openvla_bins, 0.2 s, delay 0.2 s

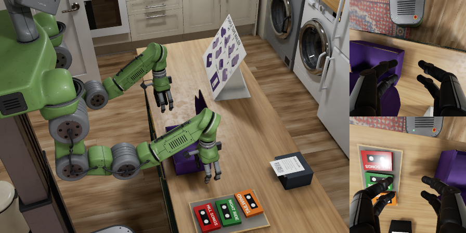R 121 206 1436, 5 75 66, -35 -61 72, 60, tips 19 -38 146, 18 38 146, -18 38 146, -18 -38 147. L -46 -47 1716, 12 86 49, -33 -43 84, 43, tips 18 29 147, 18 -29 147, -18 -29 147, -18 29 147. Base. Camera 2112, -5 -75 -66

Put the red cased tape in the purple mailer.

126 156 108 128 132 131 147 128 126 128 128 130 128 128 130 128 128 127 128 128 128 127 128 128 128 87 128 128 128 128 128 128 128 128 128 128 128 128 128 128 128
